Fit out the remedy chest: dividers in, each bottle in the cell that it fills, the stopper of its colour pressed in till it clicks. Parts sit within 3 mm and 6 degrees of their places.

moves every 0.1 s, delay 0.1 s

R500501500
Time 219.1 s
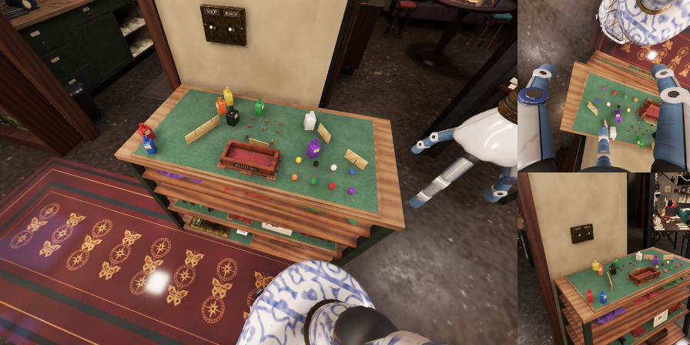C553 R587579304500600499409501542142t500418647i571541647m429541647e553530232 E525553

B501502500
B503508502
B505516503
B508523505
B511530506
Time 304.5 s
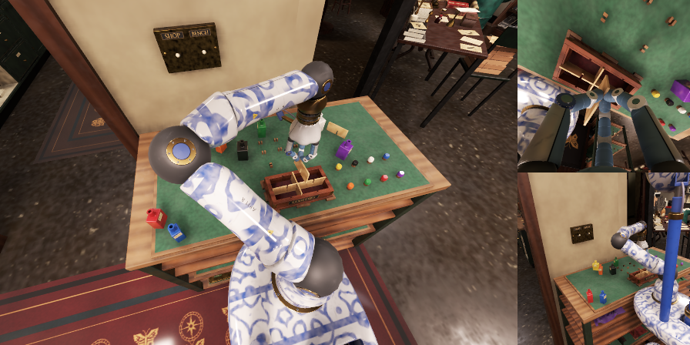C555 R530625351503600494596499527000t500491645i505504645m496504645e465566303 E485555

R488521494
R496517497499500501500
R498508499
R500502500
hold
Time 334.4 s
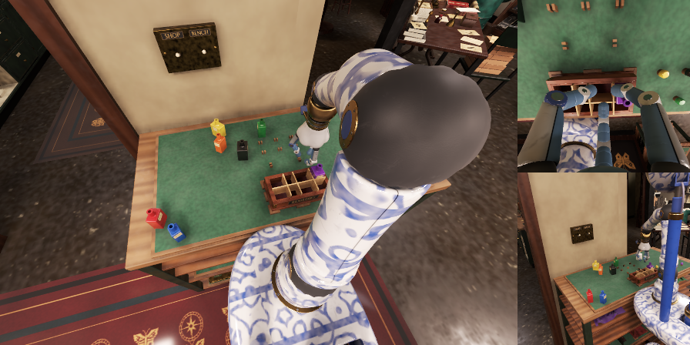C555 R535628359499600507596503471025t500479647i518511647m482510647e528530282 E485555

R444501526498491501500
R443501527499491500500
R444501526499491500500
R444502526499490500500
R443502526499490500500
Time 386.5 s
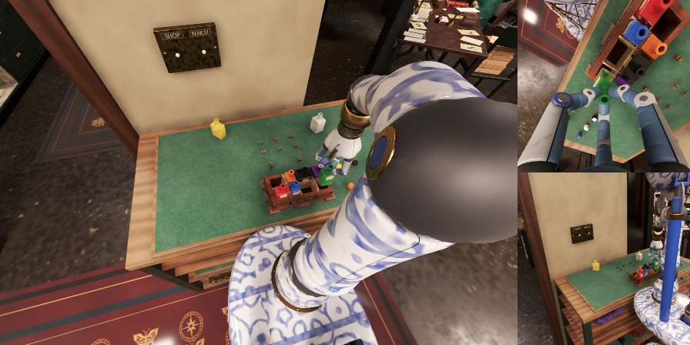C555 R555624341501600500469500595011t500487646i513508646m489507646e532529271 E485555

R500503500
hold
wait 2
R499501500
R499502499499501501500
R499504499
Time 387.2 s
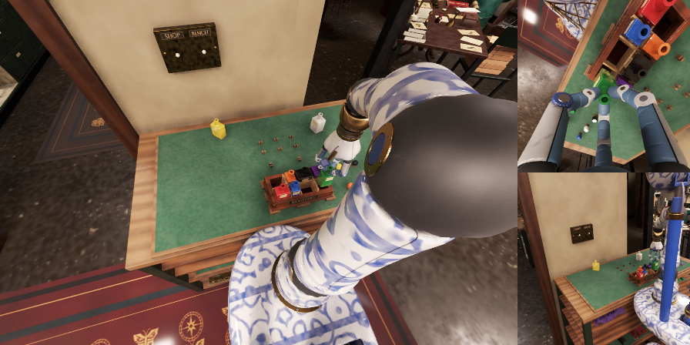C555 R555625341501600500469500595011t500487646i513508646m489507646e531529271 E485555

R500507500
R498508501
R496507502
R498507502i485491491m514494493
R500508501499500501500
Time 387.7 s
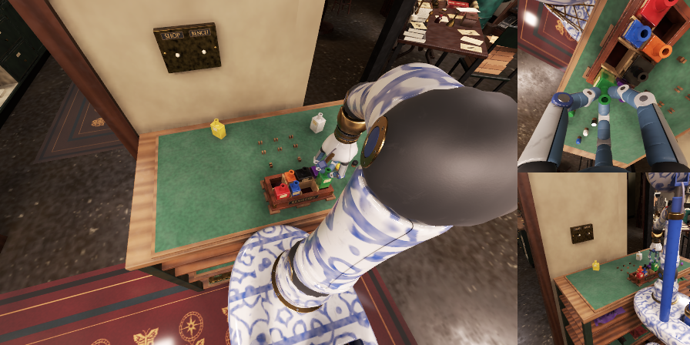C555 R554628342500600499470501595011t500487646i513508646m489507646e531529274 E485555

R502511500
R503514500499500501500
R502515500
R500514500
R500511500
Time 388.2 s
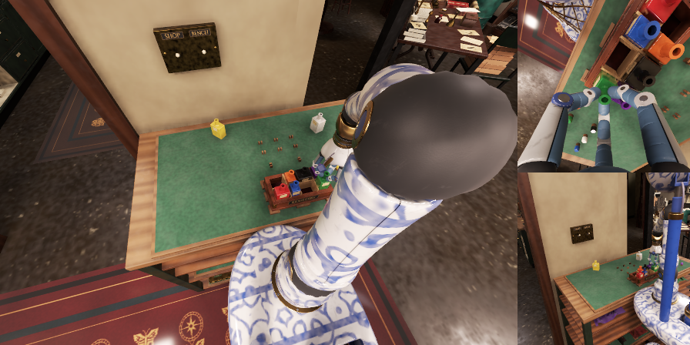C555 R554634342498600497470502595012t500487646i513508646m489507646e531529279 E485555

R500508500
hold
R500502500
hold
hold
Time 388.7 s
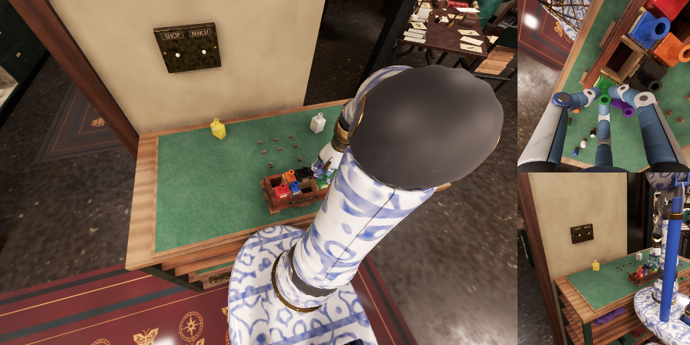C555 R554638342498600498470502595011t500487646i513507646m490507646e531529281 E485555

hold
Rt500505497i492496496m507497496
Rt500500499i499500500m501500500
Rt500499500i501500500m499500500
Rt500499500i501501500m499501500
Rt500498500i501501500m498501500
Rt500498500i502501500m498502500
Rt500495500i504503500m494503500
hold
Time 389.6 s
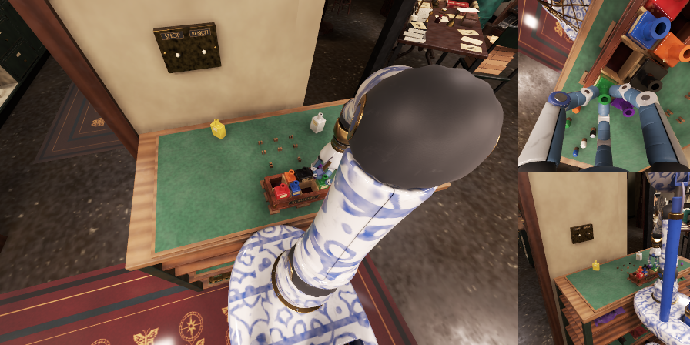C555 R554638342498600498470502595018t500483646i516509647m487508646e531530281 E485555

Ri502501500
Ri499500500
R500495500i499500500
R500485500
R501481509500499500500
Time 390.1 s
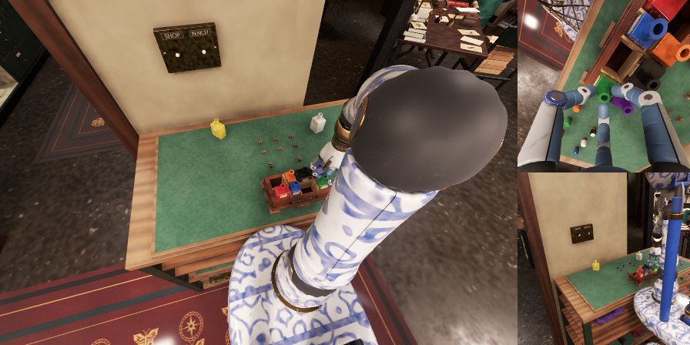C555 R554636342498600498470502595026t500479646i518511647m482511646e531529280 E485555

R503483526500498500500
R505489541500496500500
R507494549501493500500
R508497555501490499500
R508500558501488499500
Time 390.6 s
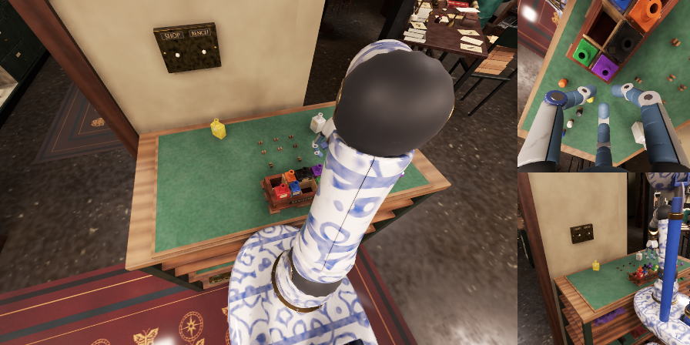C555 R557628361498600497462502593026t500479646i518511647m482511646e530531291 E485555

R507501559502486499500e498520549
R508501559502486500500
R508502560502486500500
R508503560503486499500
R508503558503487499500
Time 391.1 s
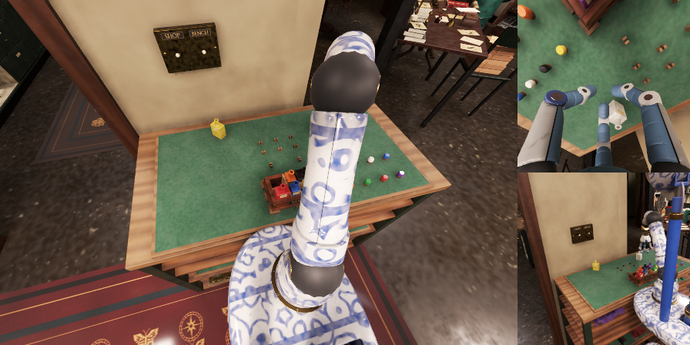C555 R561628394500600498440501580026t500479646i518511647m482511646e530544319 E485555

R508503555502490500500
R507505549502493500500
R506507541502496500500
R504509530502498500500
R504514519
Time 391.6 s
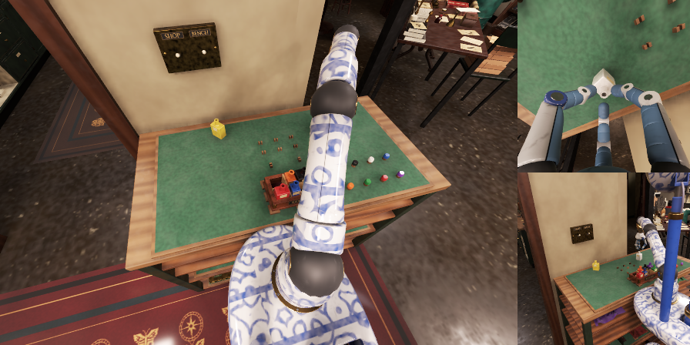C555 R564630420500600500429500570026t500479646i518511647m482511646e538568341 E485555

R502513509
R501507503
hold
hold
R500501500
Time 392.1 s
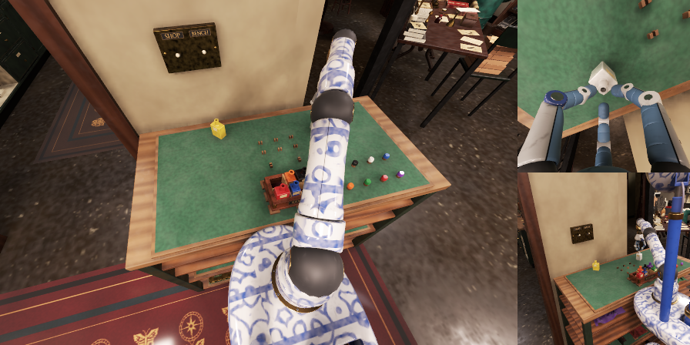C555 R565634424500600501429499570026t500479646i518511647m482511646e541576346 E485555

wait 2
R501509499t500498500i501500500m498501500
R501516499
R501517500
R500515500
R500510500
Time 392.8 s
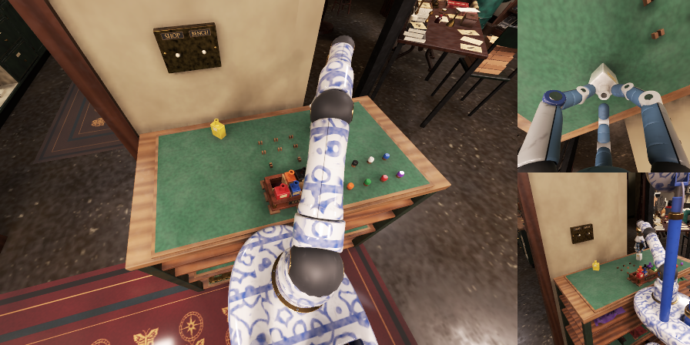C555 R566639424500600501429499570029t500477646i519511647m480511646e541576346 E485555

R500504500
hold
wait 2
Rt500505500i496498500m504498500
hold
Ri496498500m504498500
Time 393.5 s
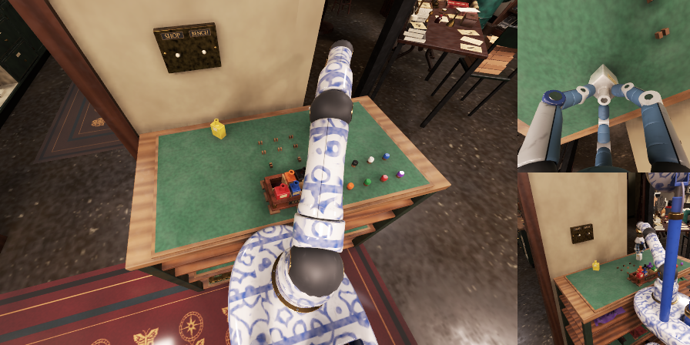C555 R565641424500600501429499570028t500478646i518511647m481511646e540576346 E485555

Rt500505500i496497500m504497500
Rt500505500i496497500m504497500
Ri496497500m504497500
Rt500501500i499500500m504498500
Rt500502499i496498498m502499499
